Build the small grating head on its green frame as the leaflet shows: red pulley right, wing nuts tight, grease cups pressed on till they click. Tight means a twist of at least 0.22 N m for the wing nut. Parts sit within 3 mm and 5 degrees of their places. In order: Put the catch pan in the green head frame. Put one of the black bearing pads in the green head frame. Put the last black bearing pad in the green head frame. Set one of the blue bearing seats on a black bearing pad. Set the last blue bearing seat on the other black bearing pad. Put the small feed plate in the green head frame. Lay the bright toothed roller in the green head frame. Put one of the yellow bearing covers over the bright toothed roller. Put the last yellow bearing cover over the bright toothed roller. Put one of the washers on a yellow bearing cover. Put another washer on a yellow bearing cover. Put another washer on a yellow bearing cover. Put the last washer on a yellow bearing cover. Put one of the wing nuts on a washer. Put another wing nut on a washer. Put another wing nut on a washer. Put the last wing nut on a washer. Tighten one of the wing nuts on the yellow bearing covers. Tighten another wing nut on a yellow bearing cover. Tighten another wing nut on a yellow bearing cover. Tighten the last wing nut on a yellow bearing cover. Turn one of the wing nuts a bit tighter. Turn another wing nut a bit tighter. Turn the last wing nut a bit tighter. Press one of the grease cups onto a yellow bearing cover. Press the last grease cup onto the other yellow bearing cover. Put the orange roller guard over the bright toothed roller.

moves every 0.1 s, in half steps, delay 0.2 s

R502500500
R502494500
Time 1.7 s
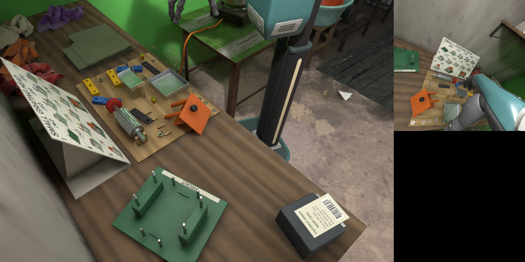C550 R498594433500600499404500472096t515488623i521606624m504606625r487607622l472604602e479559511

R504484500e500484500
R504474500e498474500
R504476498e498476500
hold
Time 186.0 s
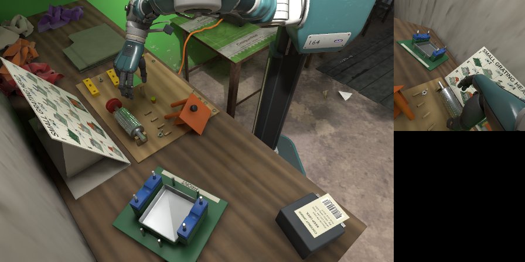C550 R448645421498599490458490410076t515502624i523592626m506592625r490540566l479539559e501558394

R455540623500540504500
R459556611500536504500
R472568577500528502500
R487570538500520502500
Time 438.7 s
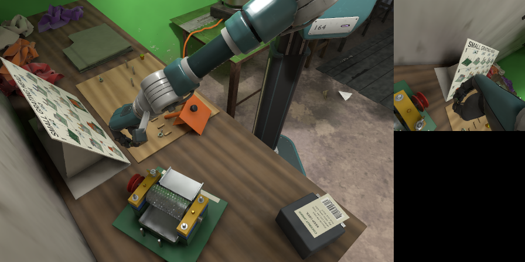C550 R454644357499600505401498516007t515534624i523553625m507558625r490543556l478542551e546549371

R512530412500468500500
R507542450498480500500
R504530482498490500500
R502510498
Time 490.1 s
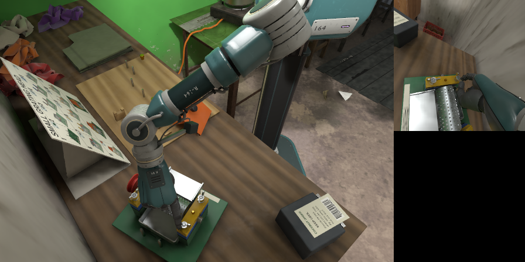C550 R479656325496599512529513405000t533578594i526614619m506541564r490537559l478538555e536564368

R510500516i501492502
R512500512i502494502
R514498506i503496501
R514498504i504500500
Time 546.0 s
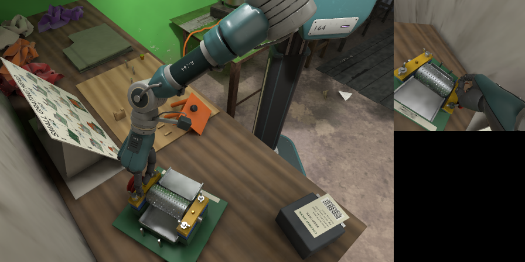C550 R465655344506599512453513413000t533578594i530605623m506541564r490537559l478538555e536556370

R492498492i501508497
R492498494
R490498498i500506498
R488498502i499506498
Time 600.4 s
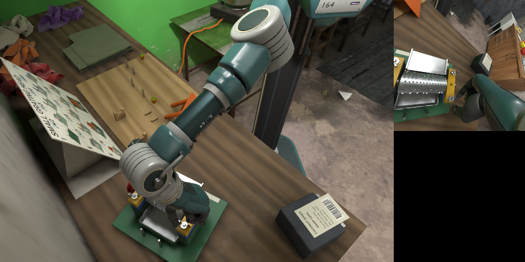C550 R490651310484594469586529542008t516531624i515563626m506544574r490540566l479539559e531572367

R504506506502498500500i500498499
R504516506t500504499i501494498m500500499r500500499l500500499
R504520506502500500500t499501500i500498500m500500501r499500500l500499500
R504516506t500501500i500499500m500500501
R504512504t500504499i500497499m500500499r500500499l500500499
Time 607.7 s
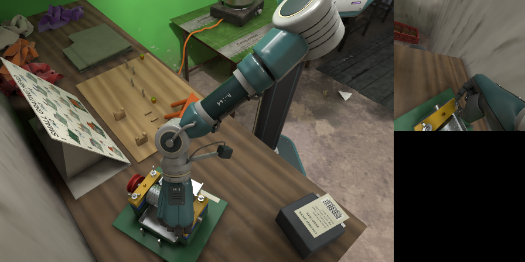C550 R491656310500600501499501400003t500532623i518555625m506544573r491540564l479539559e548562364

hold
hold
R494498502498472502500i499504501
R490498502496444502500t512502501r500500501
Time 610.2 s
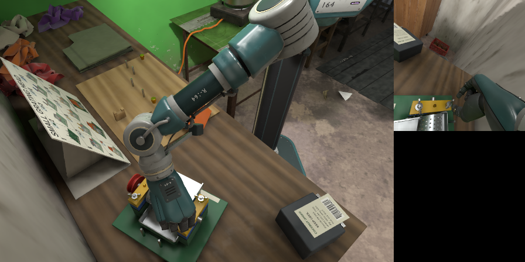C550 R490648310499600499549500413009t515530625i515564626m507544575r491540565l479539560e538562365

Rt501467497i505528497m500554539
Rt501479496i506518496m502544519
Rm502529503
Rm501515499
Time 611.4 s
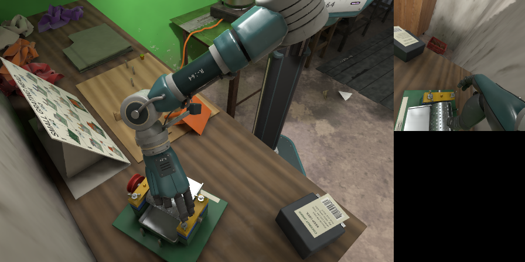C550 R486642324499600499542499409072t515505624i524592626m506591625r491540565l479539560e540555365

R469510631502528500500t500511500i500488500m500488500
R469512631502530500500t500508500i500488500m500490500
R469514631500530500500t500502500i500495500m500495500
R467516631500532500500t500502500i500495500m500497500
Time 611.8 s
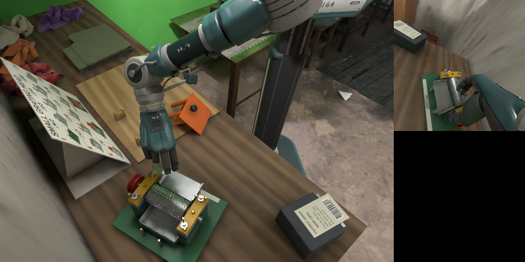C550 R478644352499600499522499403043t515519624i524578625m506576625r491540565l479539560e537550367

R469518631502532500500i500498500
R471518631502532498500t500506499i500496499m500496499r500501498l500501498
R471520629500532500500t500501500i500499500m501500500r500500501l501500500
R469522629500530500500m500501500l501500500
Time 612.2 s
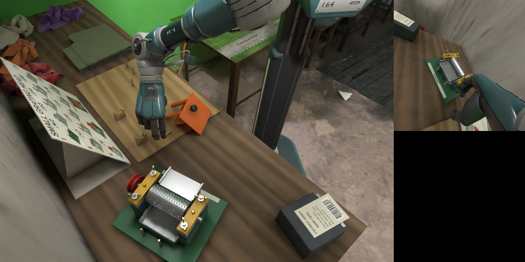C550 R471648379499600499499499400035t515521624i524572625m506571625r491540565l479539560e525551370

R471524631502530500500l500500501
R471524629502530500500e415540552
R473528629500528500500e414544562
R473534627500526500500e412546576
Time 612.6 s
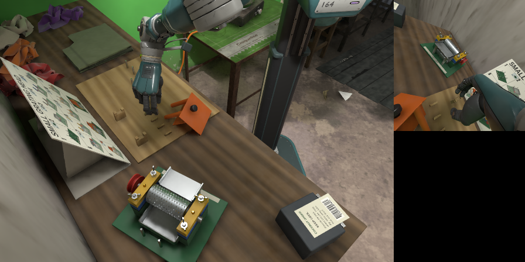C550 R464653407499600500476499403034t515523624i524572625m506571625r491540566l479539559e507557378

R471544623500524500500
R473554613500522500500
R482562578500518500500
R493562540502512500500
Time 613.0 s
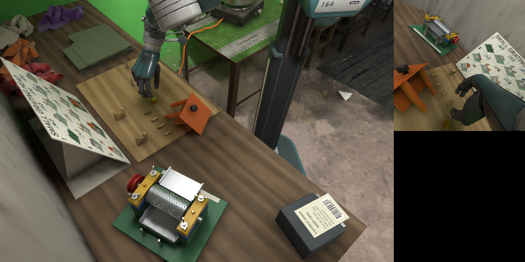C550 R458662434499600499458499409034t515522624i524572625m506572625r491540566l479539560e488566394

R500540512
R502514502
R502500500500500502500
hold
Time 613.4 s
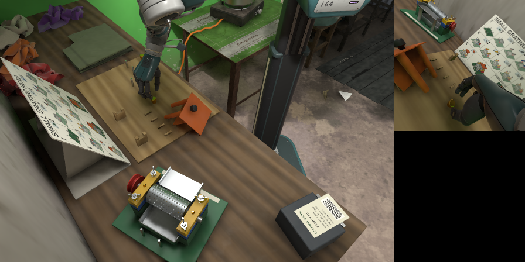C550 R456673442500600500451500413034t515522624i524572625m506572625r491540566l479539560e479570408

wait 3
R502500500
R502500498
hold
hold
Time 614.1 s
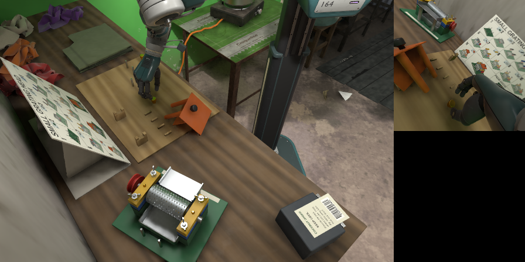C550 R456673442499600500451499413034t515522624i524572625m506572625r491540566l479539560e479570408

hold
R502512502500500498500
R504526502500498498500
R502528502500498498500
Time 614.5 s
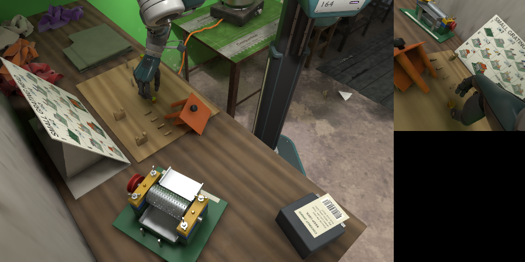C550 R456673441499600500451499413034t515522624i524572625m506572625r491540566l479539560e479570408

R502524502
R502518500e487496528
R504514500e489494524
R502508500e492494516
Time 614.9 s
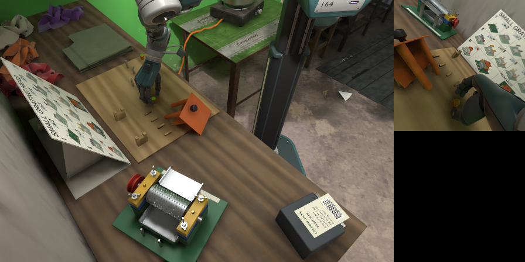C550 R456679442501600500452500412034t515522624i524572625m506572625r491540566l479539560e477572412

hold
hold
hold
Rt500505500i500495500m500495500
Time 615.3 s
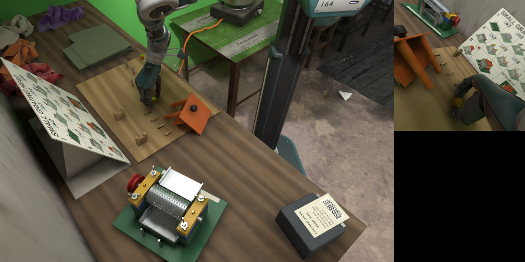C550 R456681441501600500452500412034t515522624i524572625m506572625r491540566l479539560e475570415

hold
Rt500505500i500494500
Rt500505500i500494500m500495500
Rt500504500i500494500
Rt500504500i500494500m500495500
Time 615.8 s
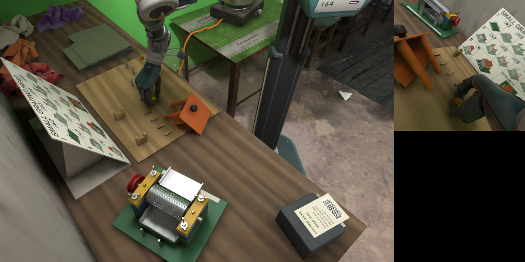C550 R456681441501600500452500412024t515527624i524566626m506567625r491540566l479539560e475570415

Rt500504500i500494500m500495500
Rt500505500i500494500m500495500
Rt499500500i500494500m501500500
Rt500502499i500498499m500499499
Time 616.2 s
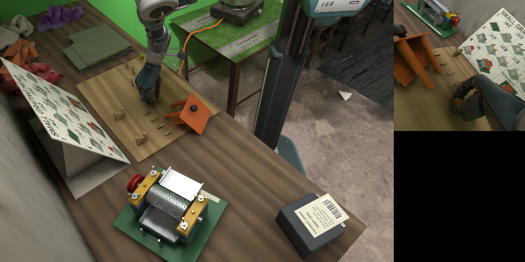C550 R456681441501600500452500412014t516531625i524559626m506562626r491540566l479539560e475570415

Rt500507498i499497499m500497499r499500499l500500499
Rt501511497m500495498r500500497l500500497
Rt501508498i499498499m500496499l501500497
Rr500500497
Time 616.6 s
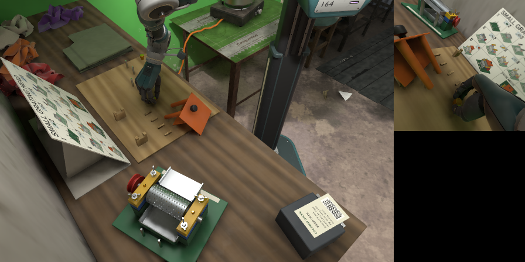C550 R456681441501600500452500412013t515532625i524557626m506561625r490540566l478539559e475570415

Ri499497498r500500497l501501498
Rl500500498
hold
R502486500r500501498l500500498e500492498
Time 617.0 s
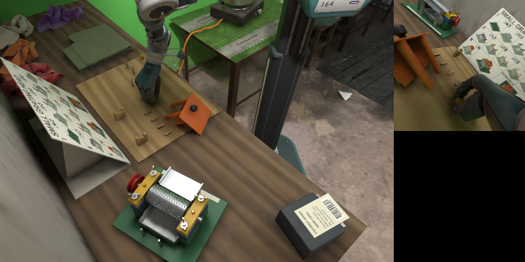C550 R456681441501600500452500412012t516532624i524557625m506561626r490540562l479540556e475570415

R502462500500498500500e504480488
R508432488500494500500
R515404468500490500500r499501499l500501499
R522400437500486500500t501507498m500495498r499501499
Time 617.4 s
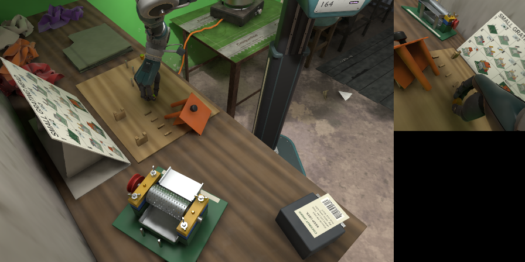C550 R456675441501600500453500412012t516532624i524557625m506561626r490541560l479540554e476568414

R532416405500482500500t501508498i499496499r500501498l500501499
R539438383500480500500t501509498m500494498r500501498l500501499
R545454375498478500500r500501498l500501498
R545464373498478500500r500501498
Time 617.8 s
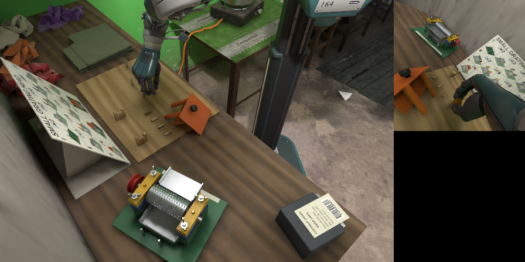C550 R461656426500600501463501407012t516532624i524557625m507561626r490542558l478541553e488560394

R545470371498476500500e600468433
R545476369500476500500e605480441
R545480369500476500500e601480453
R545482369498476500500e593478466
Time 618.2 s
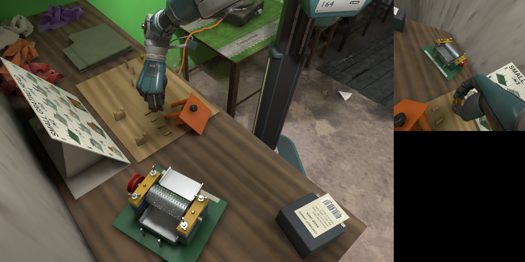C550 R470649398500600500479500402012t516532625i524557625m507561626r490543556l478542551e509550378

R543484371498476500500
R543486371500476500500
R543490369500476500500e556482491
R545492369498478500500e544486495
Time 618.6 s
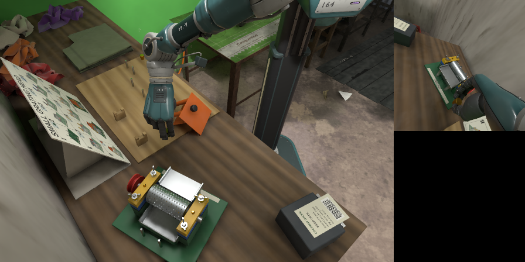C550 R479645369500600500497500400012t516532625i524557625m507561626r490543556l478542551e530545370

R543494369498480500500e538500493
R543498369498480500500
R543506371498482500500
R537522393498486502500e524552485
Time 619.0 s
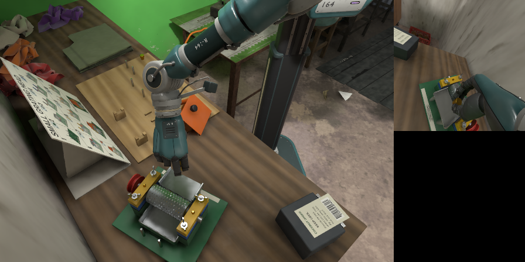C550 R488644340500600500514500401012t516532625i524557625m507561626r490543556l478542551e542542368

R526540429498490502500e508562486
R513538466498494500500
R504518492
hold
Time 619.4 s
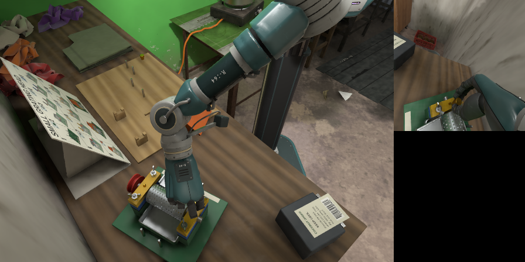C550 R495650319500600500524500403012t516532625i524557625m507561626r490543556l478542551e547551365

R502498506
hold
hold
hold
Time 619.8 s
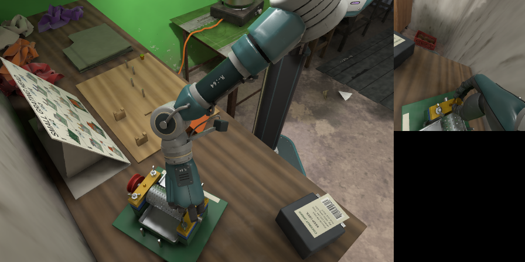C550 R495651319500600499524499403012t516532625i524557625m507561626r490543556l478542551e546553365

R500500504
hold
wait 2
R502500504502500502500
R504504504t500509497i500497499m499494497
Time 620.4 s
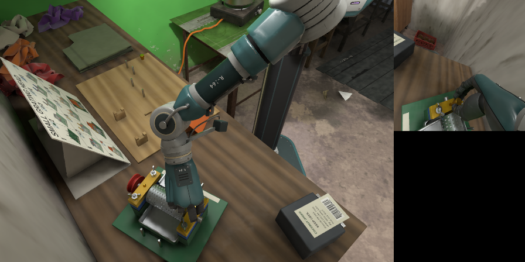C550 R495652319500600499524499403012t516532625i524557625m507561626r490543556l478542551e546553365

R504508504
R504508504
R502506504
R502504502
